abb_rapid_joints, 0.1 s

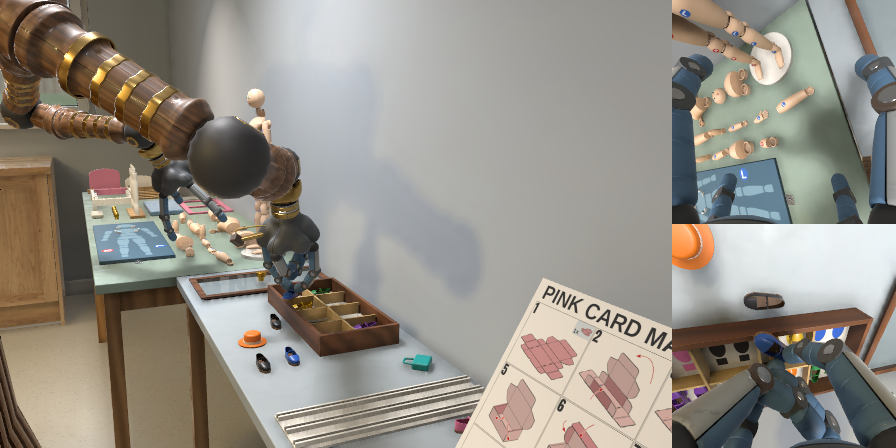R joints 42 62 -107 108 54 -69 26, 597 -20 83, 14 24 -96, 65 71 28, 0, tips 0 34 114, 11 0 175, 0 -8 139, -11 0 175. L joints 107 69 -129 144 8 -81 165, 447 467 180, 52 35 -78, 45 -89 -10, 195, tips 0 110 179, 110 0 179, 0 -110 179, -110 0 179. Torso joints 459. Base. Camera 278 -1301 500, 30 93 -21, 95 -31 0
T_ROB_R: MoveAbsJ [41.5,61.8,-106.7,108.3,53.9,-68.7,25.7], vmax, fine, tool0;
T_ROB_R: g_MoveTo 0.0;
T_ROB_R: Set_thumb [0.0,34.2,114.3];
T_ROB_R: Set_index [11.3,-0.2,175.5];
T_ROB_R: Set_middle [-0.4,-8.3,139.3];
T_ROB_R: Set_ring [-11.3,-0.4,174.9];
T_ROB_L: MoveAbsJ [107.1,69.1,-129.1,144.3,7.9,-81.3,165.0], vmax, fine, tool0;
T_ROB_L: g_MoveTo 195.4;
T_ROB_L: Set_thumb [0.0,109.7,178.8];
T_ROB_L: Set_index [109.8,0.0,178.8];
T_ROB_L: Set_middle [0.0,-109.8,178.8];
T_ROB_L: Set_ring [-109.8,0.0,178.8];
Set_torso [459.1];
Set_base [0.0,0.0,0.0];

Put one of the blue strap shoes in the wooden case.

T_ROB_R: MoveAbsJ [41.1,54.7,-103.3,108.3,45.1,-69.9,44.5], vmax, fine, tool0;
T_ROB_R: Set_thumb [0.0,33.8,119.6];
T_ROB_R: Set_index [-3.6,-0.5,165.5];
T_ROB_R: Set_middle [0.4,-16.2,127.1];
T_ROB_R: Set_ring [3.7,-0.7,165.0];
Set_base [0.0,-0.1,0.0];
